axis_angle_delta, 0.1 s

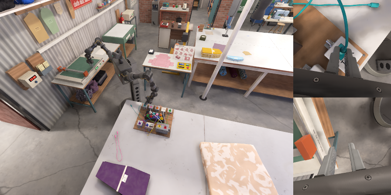R 437 -501 1081, 1 1 -100, -71 71 0, 27. L -17 614 962, 57 -14 -81, -24 -97 0, 12. Base. Camera 502 1616 2391, -31 -58 -75, -88 48 -1

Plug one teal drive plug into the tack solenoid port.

right position: 0.0 0.0 0.0
left position: 0.0 0.0 -0.5; rotation: 0.09 0.97 0.25 0.1; gripper: 0.0
base: 0.0 0.0 0.0
